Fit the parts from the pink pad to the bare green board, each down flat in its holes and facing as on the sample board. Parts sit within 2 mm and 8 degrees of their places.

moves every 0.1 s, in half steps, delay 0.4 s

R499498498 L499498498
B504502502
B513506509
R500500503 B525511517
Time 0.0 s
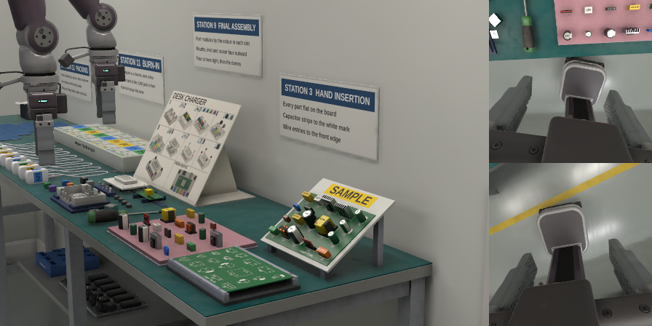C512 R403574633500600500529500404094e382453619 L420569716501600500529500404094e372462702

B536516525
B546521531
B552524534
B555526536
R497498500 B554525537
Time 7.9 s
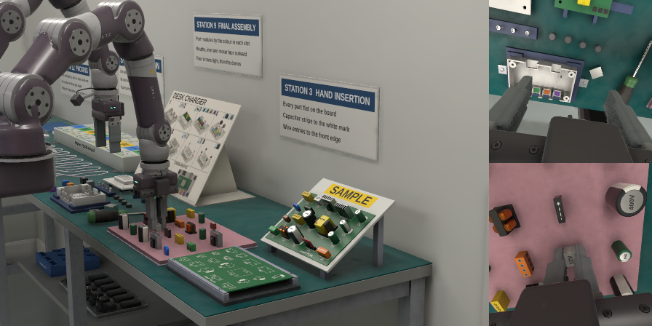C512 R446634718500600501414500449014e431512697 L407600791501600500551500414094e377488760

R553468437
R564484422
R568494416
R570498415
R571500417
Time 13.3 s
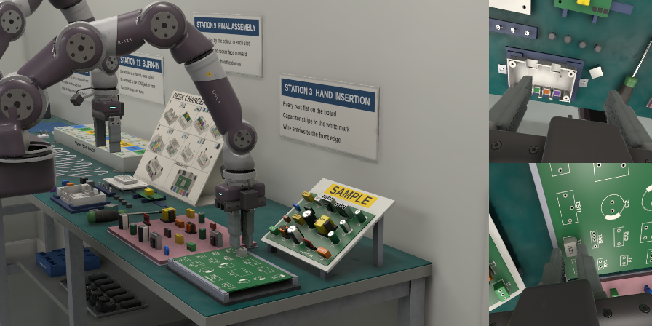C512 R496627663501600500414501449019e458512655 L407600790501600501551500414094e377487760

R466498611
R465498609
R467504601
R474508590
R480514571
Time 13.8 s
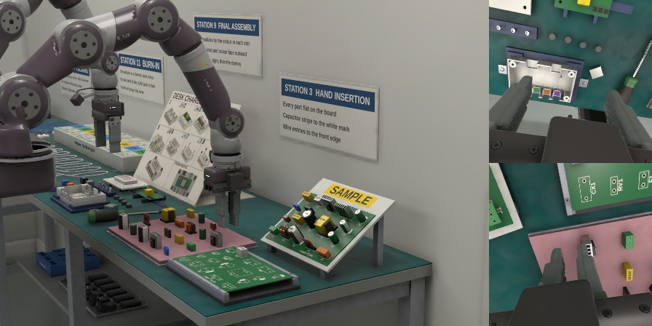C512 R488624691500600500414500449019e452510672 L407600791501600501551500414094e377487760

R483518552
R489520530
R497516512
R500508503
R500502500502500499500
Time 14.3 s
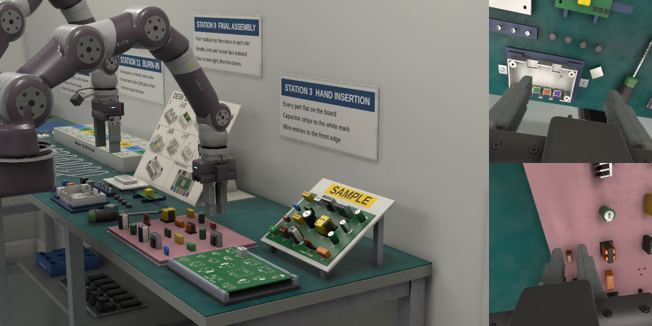C512 R481626716500600500414500449019e445516687 L407600791501600500551500414094e377487760

hold
hold
hold
hold
hold
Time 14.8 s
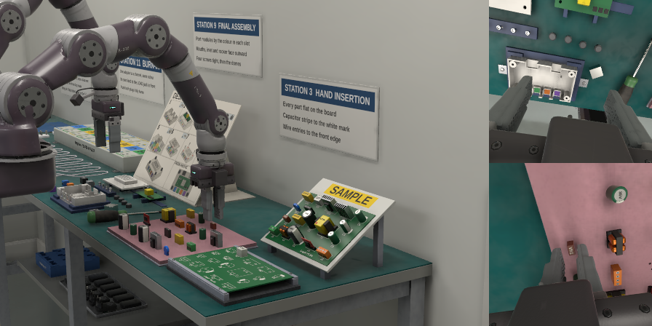C512 R479629721500600501414500449019e445520690 L407600791501600500551500414094e377487760

R499498496
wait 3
R499508498
R499518498
R499520498
R499516498
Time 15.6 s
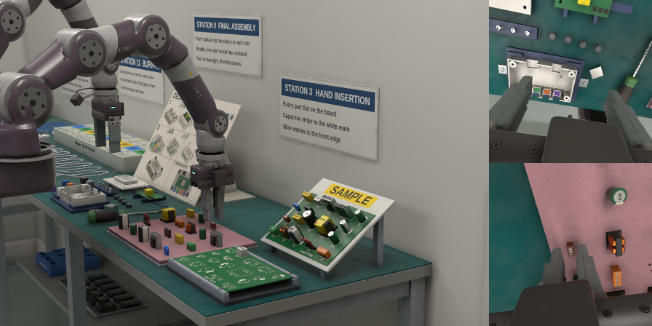C512 R479629721500600501414501449019e445519690 L407600791501600500551500414094e377487760

R499508498
hold
hold
hold
R499498498500502500487
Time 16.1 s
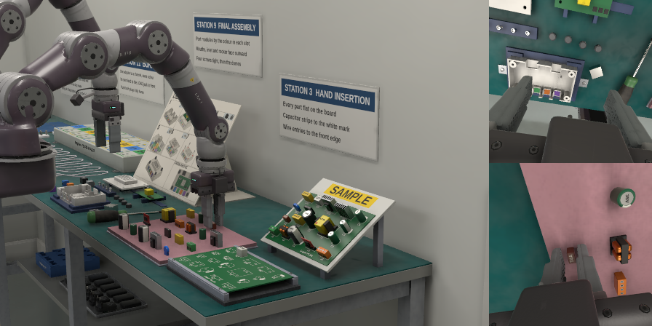C512 R479634721500600501414501449019e446523691 L407600791501600500551500414094e377487760

hold
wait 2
R499492498
R499478498
R498464487
R497452468
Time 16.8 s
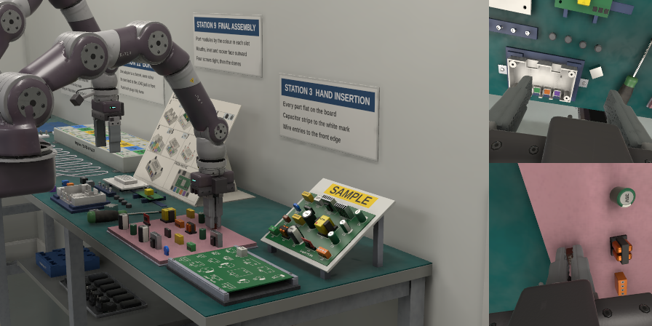C512 R479634721500600501413501450008e446523691 L407600791501600500551500414094e377487760

R496456439
R495470405500500500500
R493484384
R491494378
R491498378
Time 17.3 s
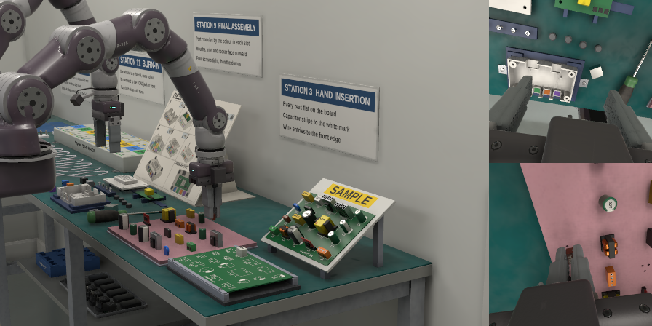C512 R479626716501600501413501450008e445516688 L407600791501600500551500414094e377487760

R491500378
R491502385
R493504394
R493510411
R494516430
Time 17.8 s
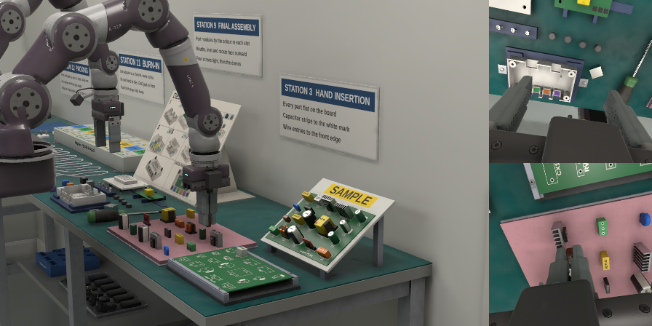C512 R478623685501600501413501450008e447505671 L407600791501600500551500414094e377487760

R496520454
R499520478
R498514494
hold
hold
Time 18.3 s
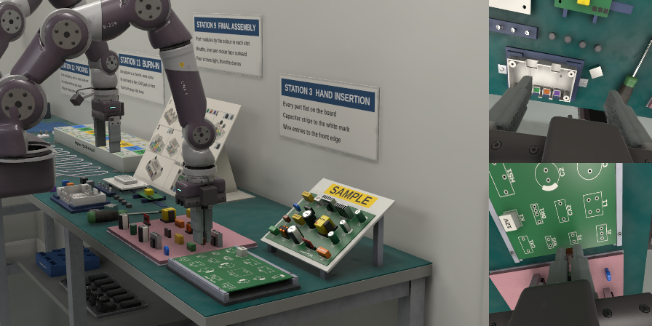C512 R476626662501600501413501450008e451504656 L407600790501600500551500414094e377487760

R499498498
hold
R499500498
R499504498
R499506498500498500500
R499506498
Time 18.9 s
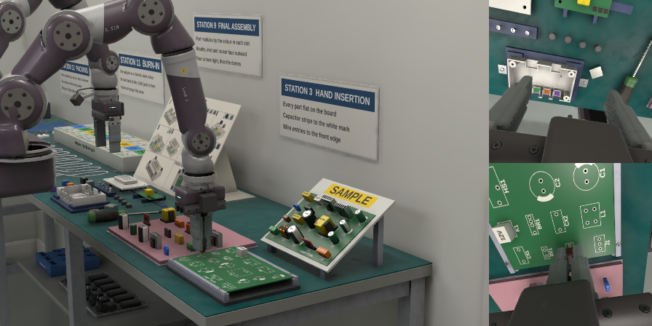C512 R476629660501600500413501450008e452506654 L407600791501600500551500414094e377487760

R498506501
R498508501
R499506498
hold
hold
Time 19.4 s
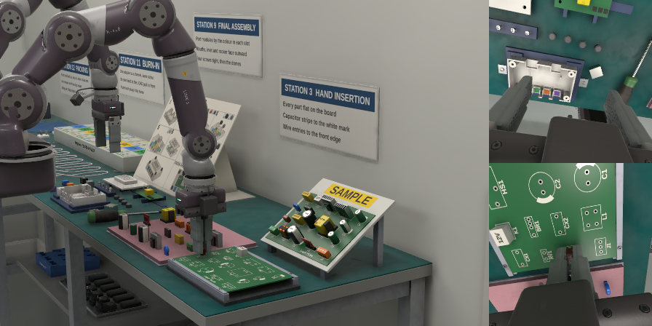C512 R476630660501600500414501449008e453507654 L407600791501600500551500414094e377487760

R499502498500500500508
hold
hold
hold
hold
hold
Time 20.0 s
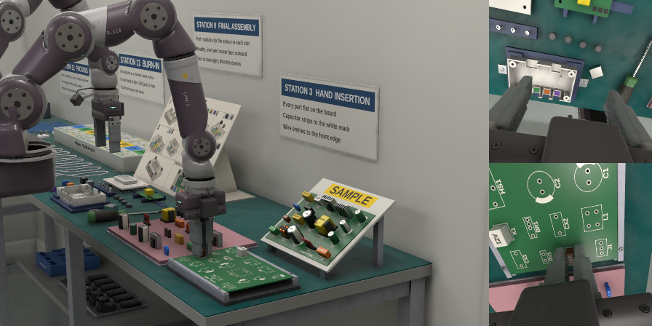C512 R476631660501600500414501449016e454508655 L407600791501600500551500414094e377488760

R498498501
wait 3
R497486500
R492472503
R475470513
R453474524
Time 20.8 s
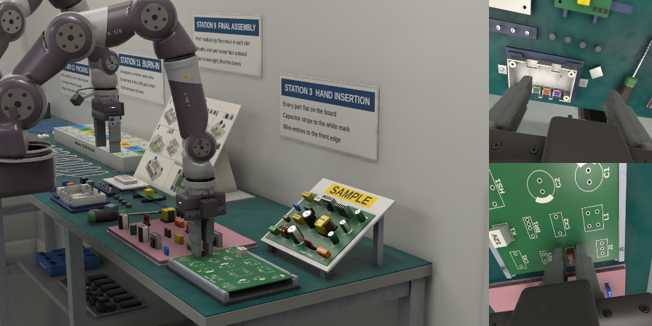C512 R476632660501600500414501449016e454509655 L407600791501600500551500414094e377487760

R436484534
R429494539
R439502534
R453508527
R469510515
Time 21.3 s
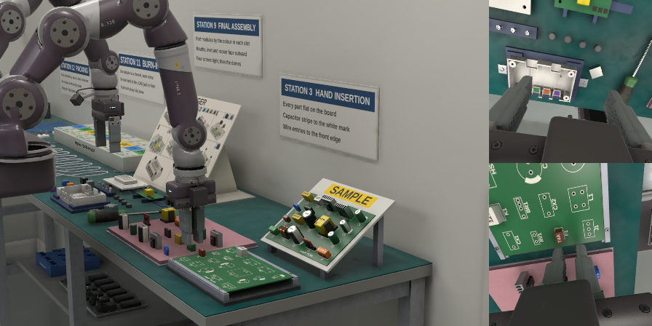C512 R470626664501600500414501449016e449503657 L407600790501600501551500414094e377487760

R483510507
R492506503
hold
hold
R499512498
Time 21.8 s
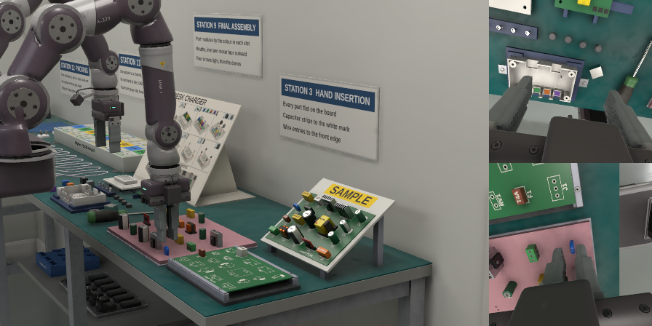C512 R457627671501600500414501449016e444502665 L407600791501600500551500414094e377488760

R499526498
R499528498
R499520498e503522500 Le501498502
R498510497
hold
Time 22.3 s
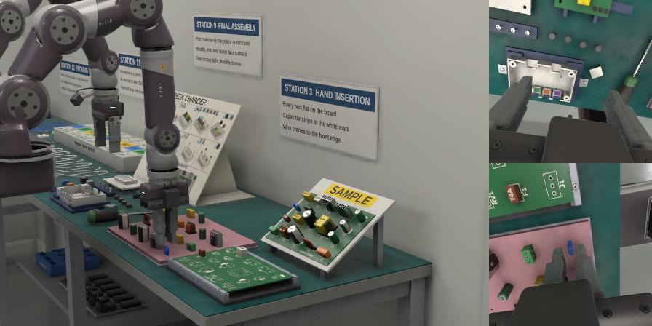C512 R456630672501600500414501449016e445503666 L407600791501600500551500414094e377487760

hold
hold
hold
hold
R499498498500500500484
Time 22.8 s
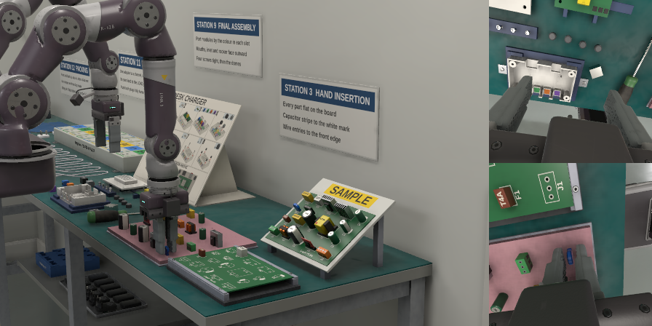C512 R456634671501600500414501449016e446508667 L407600791501600500551500414094e377487760

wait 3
R499492498
R499482498
R506468495
R520456493
R542460487
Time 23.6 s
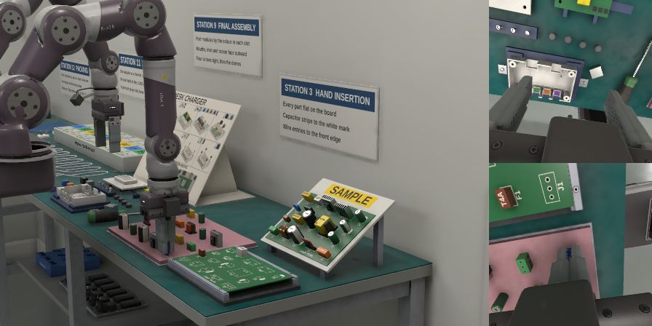C512 R456634671501600500414501449005e446508666 L407600791501600500551500414094e377487760

R572472480
R586486475
R584498476
R570508481
R551514485
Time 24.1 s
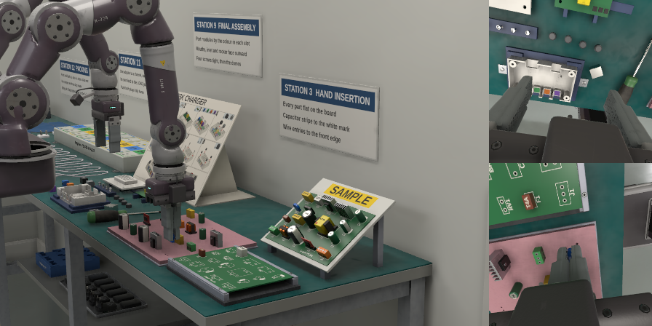C512 R461625670501600501414501449005e444501663 L407600791501600500551500414094e377487760

R532516489
R514516495
R503510498
hold
R497500500
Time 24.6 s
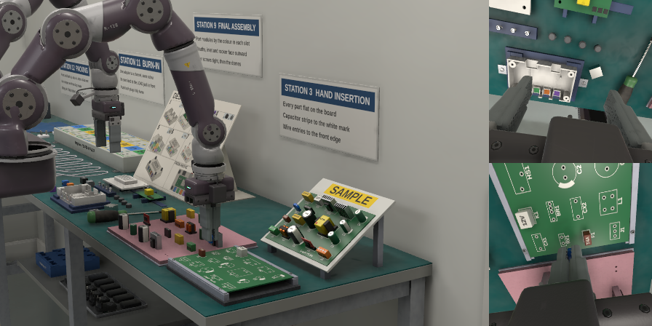C512 R482625665500600501414500449005e451506657 L407600791501600500551500414094e377487760

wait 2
R498500501
R498504501
R499506498
R499506498
R499506498
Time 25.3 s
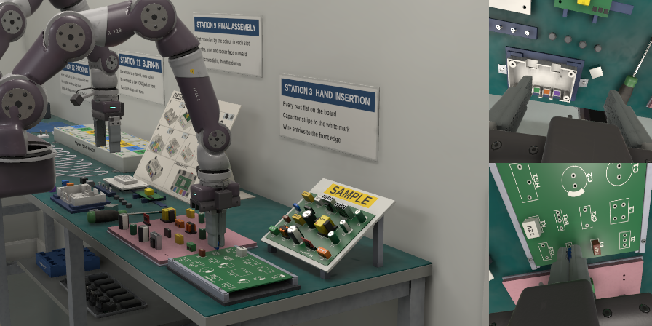C512 R484628664501600500414501449005e453508656 L407600791501600500551500414094e377487760

R497508500
hold
R499502498
hold
hold
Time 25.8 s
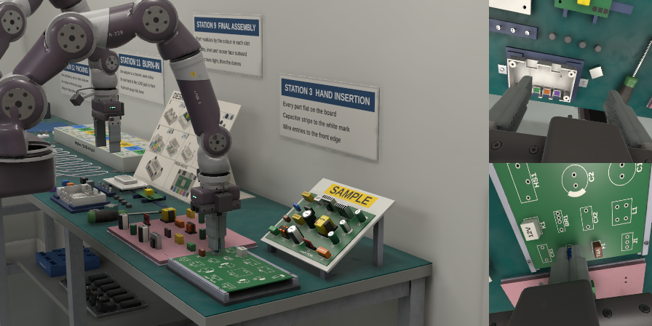C512 R484630664501600501414501449005e454510657 L407600791501600500551500414094e377487760

R499500498500500500510
R499500498500500500508
hold
R497498500
hold
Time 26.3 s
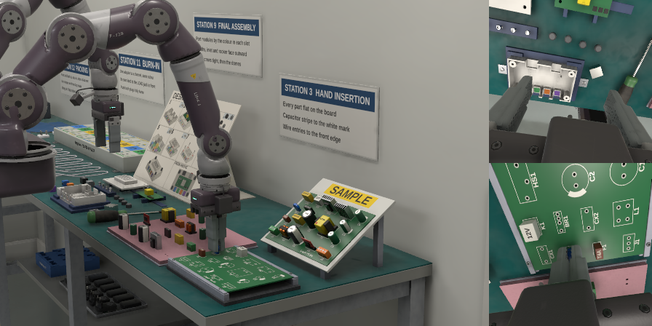C512 R484631664501600500414501449005e454511657 L407600791501600500551500414094e377487760

hold
hold
R499486498
R497472500
R492456506
R483448517500500500508
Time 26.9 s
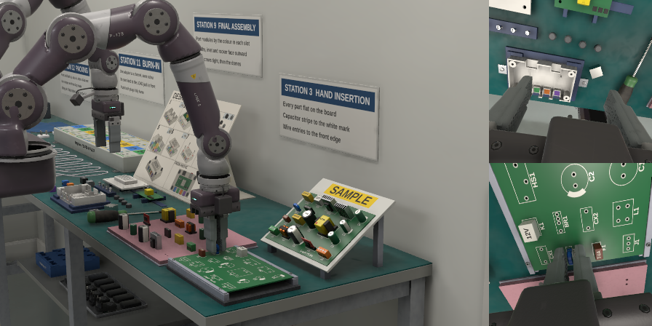C512 R484631664501600500414501449013e454511657 L407600791501600500551500414094e377487760

R466454542
R446470566
R437486577
R434498580
R438510572
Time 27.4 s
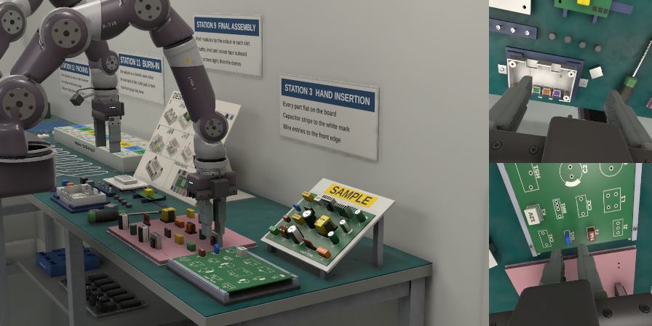C512 R481621667501600500414501449021e450504657 L407600790501600501551500414094e377487760

R448520562
R463530541
R479536522
R491532509
R497522502
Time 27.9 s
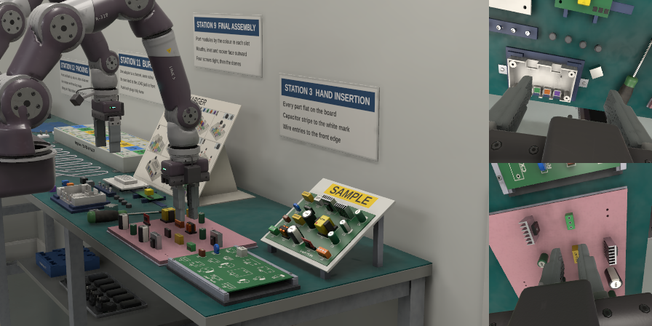C512 R465620687501600500414501449021e440499670 L407600791501600500551500414094e377487760

hold
hold
hold
R500512497
R500524497
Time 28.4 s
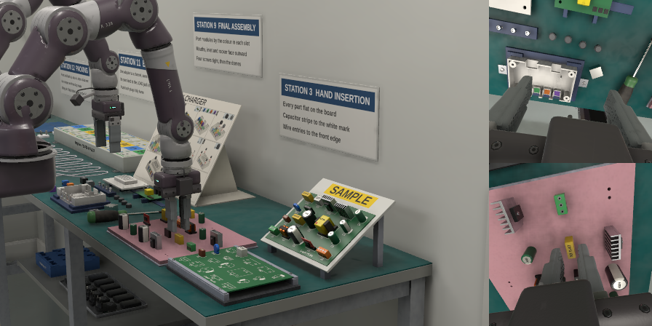C512 R461628692500600500414500449021e441505677 L407600791501600500551500414094e377487760

R499524498
R499518498
R499508498
hold
hold
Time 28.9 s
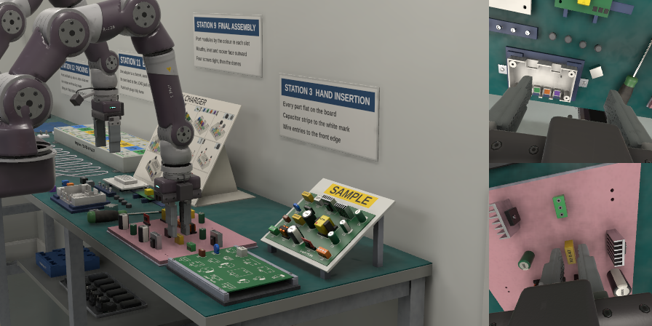C512 R461631692500600500414500449021e442508678 L407600791501600500551500414094e377487760

R499498498500500500487
hold
hold
hold
R500492500500500500497
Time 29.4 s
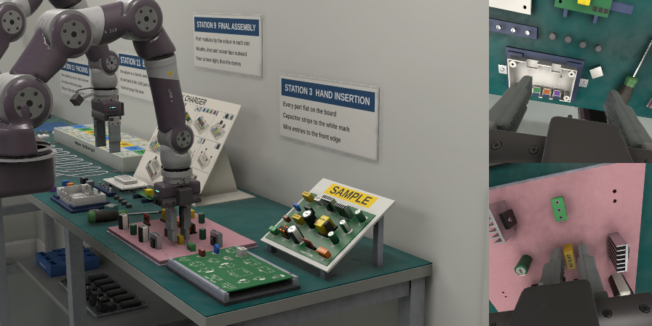C512 R461633692500600500414501449018e443510678 L407600791501600500551500414094e377487760

R500478500
R503462490500500500497
R508450477
R522452452
R540466422
R553482403
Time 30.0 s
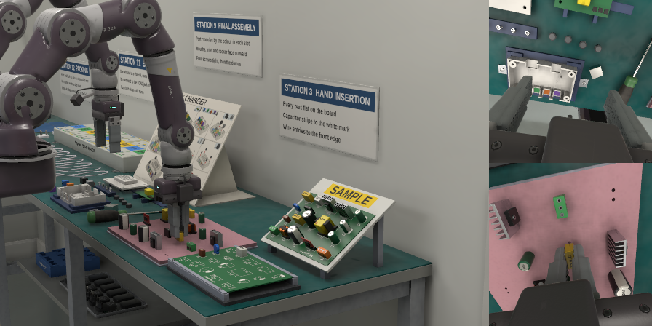C512 R462630692501600500414501449010e442508678 L407600791501600500551500414094e377487760

R554494394
R552502398499500498500
R548506409
R537514424
R528522443
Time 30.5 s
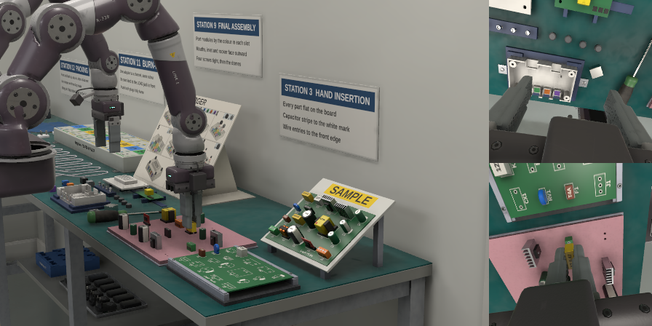C512 R471621674500600501414501449010e444500664 L407600791501600500551500414094e377487760

R517524463
R509522481
R501514494
R497506500
hold
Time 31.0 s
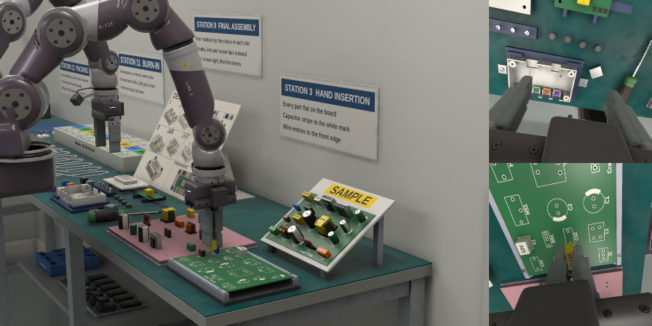C512 R482625653501600501414501449010e451504649 L407600790501600500551500414094e377487760

hold
hold
R499502498
R499506498
R499506498
R498506501
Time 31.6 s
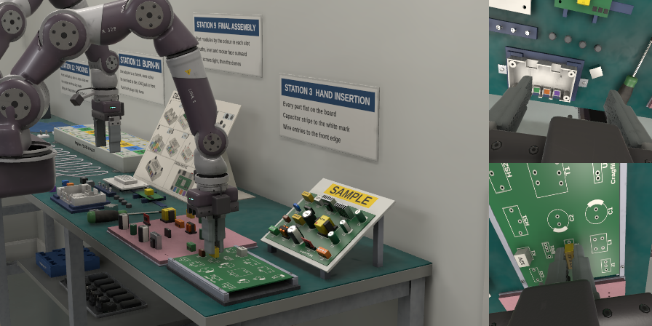C512 R483628652501600500414501449010e453507648 L407600790501600500551500414094e377487760

R498506501
R497506500
R499504498
hold
hold
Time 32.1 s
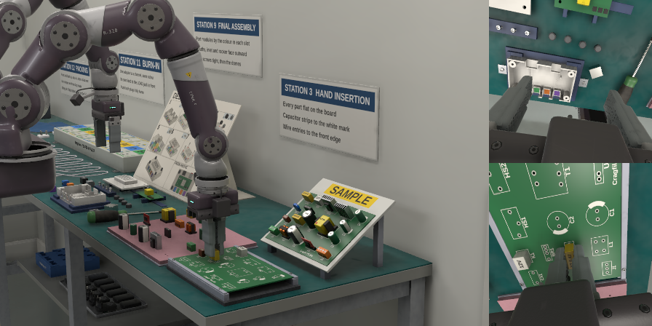C512 R483629652501600500414501449010e454509648 L407600790501600501551500414094e377487760

hold
R499498498
hold
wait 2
R497498500500500500508
hold
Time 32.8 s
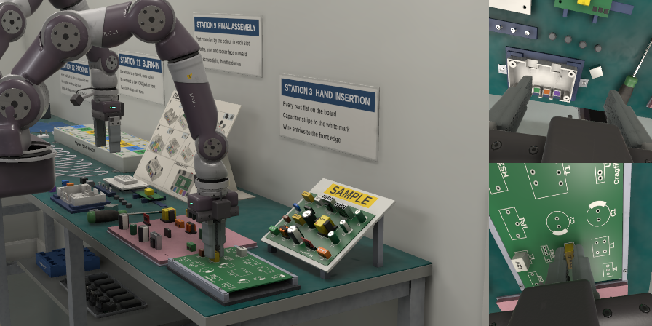C512 R483630652501600500414501449010e454509648 L407600791501600500551500414094e377487760

hold
R500500500
hold
hold
R497484500
R494470505500500500504
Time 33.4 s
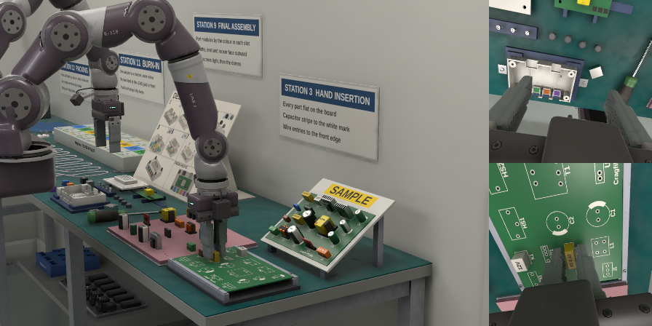C512 R483630652501600500414501449018e454509648 L407600790501600501551500414094e377487760

R488466528
R481468556
R469476584
R462486604
R461494614
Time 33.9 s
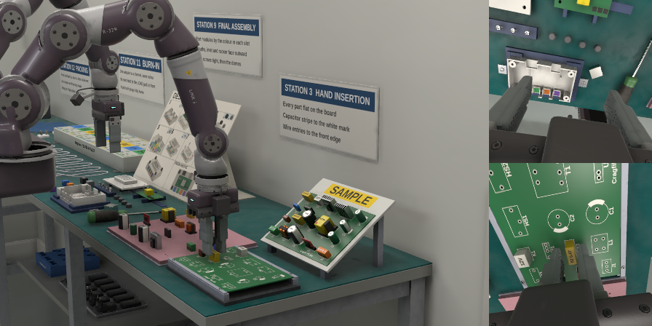C512 R483627652501600500414501449022e453507649 L407600790501600501551500414094e377487760

R461498614
R460500615
R460500615
R461498614
R461500614
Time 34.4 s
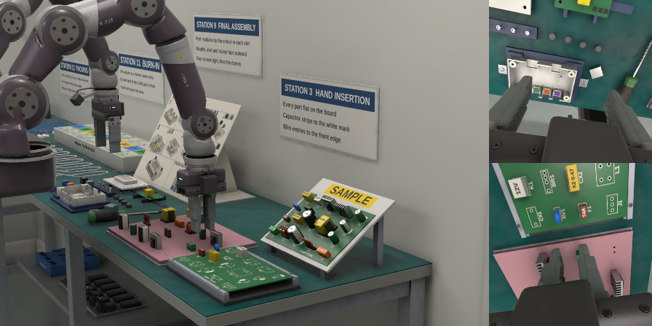C512 R475622676501600500414501449022e446503664 L407600791501600501551500414094e377487760

R466504606
R469510594
R475518572
R482526550
R489524530
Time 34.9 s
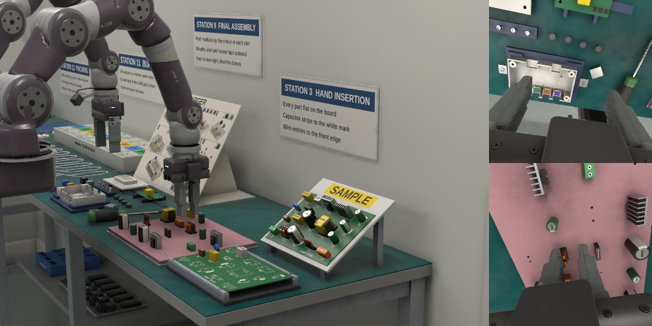C512 R465622707501600499414500449022e437505683 L407600791501600501551500414094e377487760

R495518511
R498510501
hold
hold
hold
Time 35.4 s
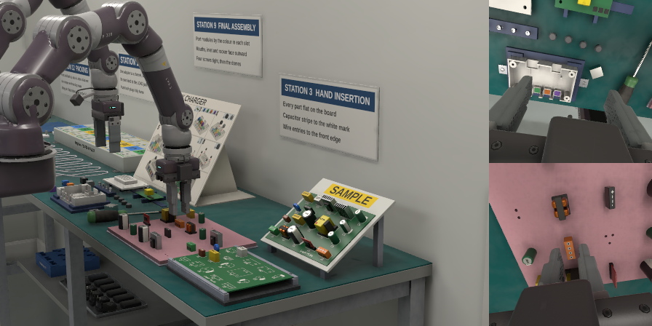C512 R459627725500600500414500449022e433513694 L407600791501600500551500414094e377487760

hold
hold
R500498497
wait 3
R499510498
R499522498502502499500
R499524498
R499518498
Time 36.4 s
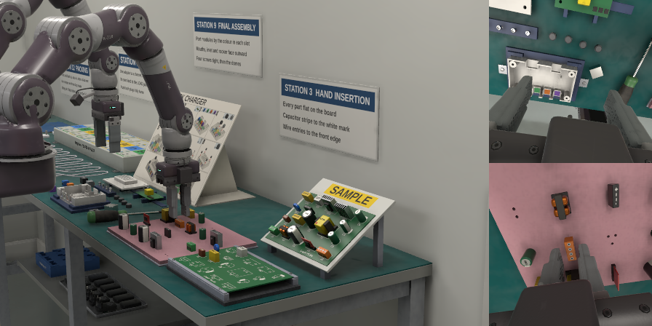C512 R459629726500600500414500449022e434514695 L407600791501600500551500414094e377487760

R499508498
hold
hold
R499498496500500500486
hold
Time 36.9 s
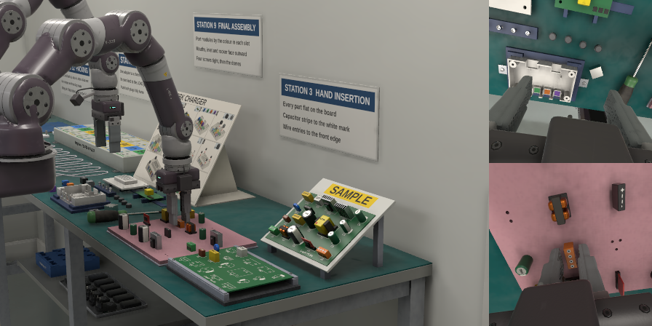C512 R459633726501600501413501450022e435518696 L407600791501600500551500414094e377487760

hold
hold
R499496498
R499484498500500500496
R500470497500500500504
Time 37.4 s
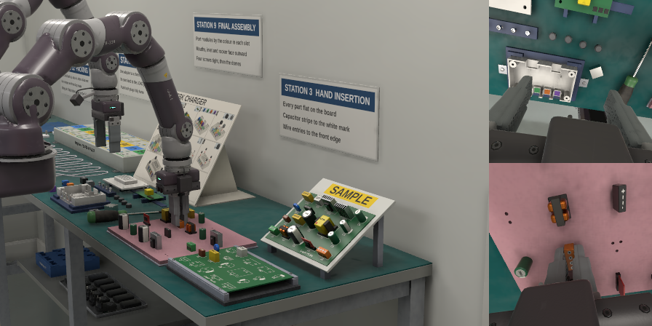C512 R459634726501600501413501450011e435518696 L407600791501600500551500414094e377487760

R504454482
R510448459
R519458424
R529476393
R532490381
R534496379498500501500
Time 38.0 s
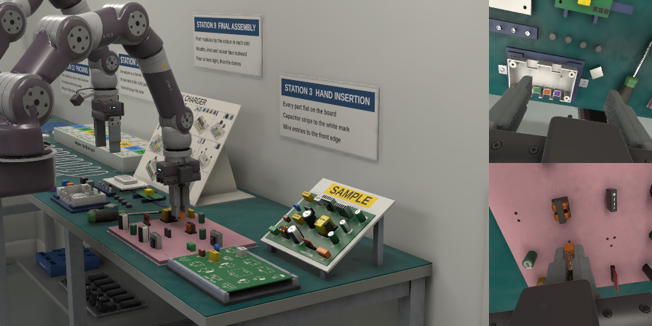C512 R459626723501600501413501450011e434513694 L407600791501600500551500414094e377487760

R534498379
R531500379
R533500378
R534500379
R534500379
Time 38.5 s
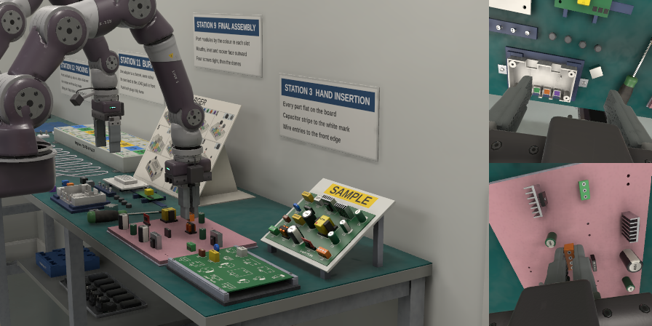C512 R468622695500600502413501450011e440503677 L407600791501600500551500414094e377487760

R533500378
R533500378497498500500
R534500379
R534498379
R532500381
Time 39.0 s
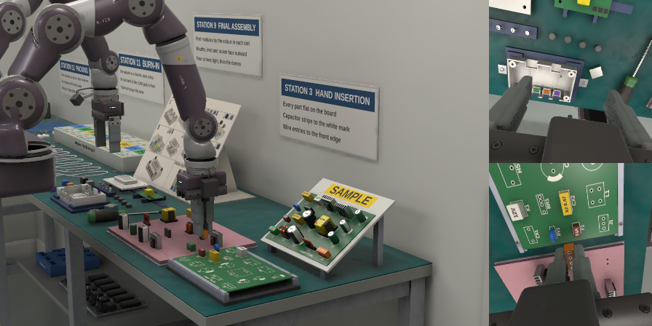C512 R478622662500600502413501450011e447502656 L407600791501600500551500414094e377487760

R531504389
R527508401
R521516423
R515524445
R508524470
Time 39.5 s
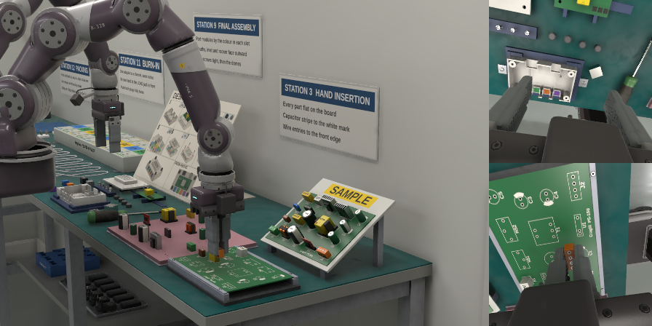C512 R487622630500600501414501449011e451504635 L407600790501600500551500414094e377487760

R502518489
R499510498
hold
hold
R497498500
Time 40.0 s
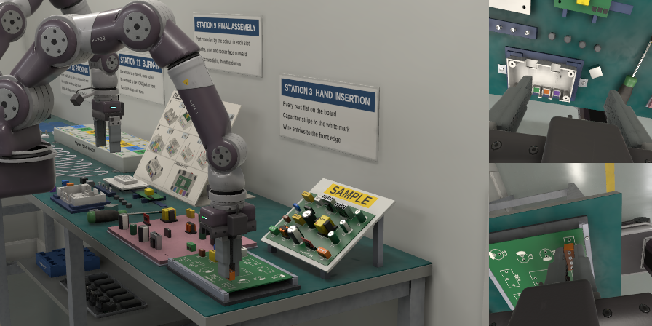C512 R492627615500600501414501449011e454512624 L407600790501600501551500414094e377487760

hold
hold
hold
R497498502
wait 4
R499502498
